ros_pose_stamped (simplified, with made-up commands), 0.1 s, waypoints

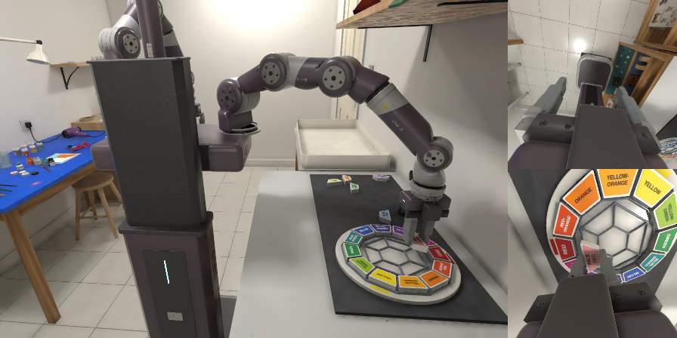R -182 -658 896, 1 1 -100, -10 99 1, 28. L 342 71 1023, 0 0 -100, 0 -100 0, 94. Base. Camera -817 -339 1342, 92 11 -38, 11 -99 -4
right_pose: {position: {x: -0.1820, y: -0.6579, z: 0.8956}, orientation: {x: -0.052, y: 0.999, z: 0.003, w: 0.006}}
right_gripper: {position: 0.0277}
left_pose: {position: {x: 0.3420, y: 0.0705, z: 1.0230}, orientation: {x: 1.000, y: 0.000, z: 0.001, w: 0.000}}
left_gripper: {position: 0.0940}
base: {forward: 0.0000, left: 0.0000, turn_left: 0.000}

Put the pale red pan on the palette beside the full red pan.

right_pose: {position: {x: -0.1886, y: -0.6610, z: 0.8901}, orientation: {x: -0.005, y: 1.000, z: 0.002, w: 0.003}}
right_gripper: {position: 0.0178}
left_pose: {position: {x: 0.3422, y: 0.0705, z: 1.0229}, orientation: {x: 1.000, y: 0.000, z: 0.000, w: 0.000}}
base: {forward: -0.0002, left: 0.0000, turn_left: 0.000}
